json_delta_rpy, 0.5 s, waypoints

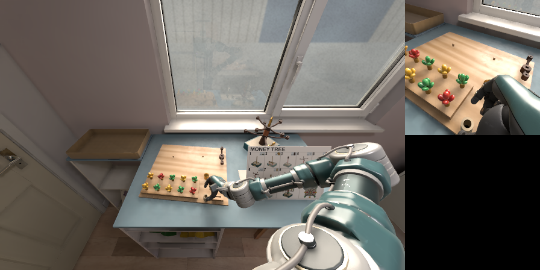R 394 -226 989, 19 45 -87, 92 -39 -1, 31, tips 15 15 124, 15 79 125, 7 44 74, -10 40 66, -22 40 59. Base. Head -30 40. Camera 126 -48 1617, 66 -38 -64, -50 -87 0

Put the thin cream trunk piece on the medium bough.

{"arm": {"position": {"x": -1.2, "y": 0.8, "z": -21.2}, "rotation": {"roll": 0.0, "pitch": -0.1, "yaw": 2.4}, "thumb": {"thumb_x": -0.6, "thumb_y": -0.6, "thumb_z": 0.0}, "index": {"index_x": 0.0, "index_y": -0.3, "index_z": 0.0}, "middle": {"middle_x": 0.0, "middle_y": 0.0, "middle_z": 0.1}, "ring": {"ring_x": 0.0, "ring_y": -0.1, "ring_z": -0.3}, "little": {"little_x": 0.2, "little_y": 0.1, "little_z": -0.4}}, "base": {"forward": -0.1, "left": -0.1, "turn_left": 0.0}}
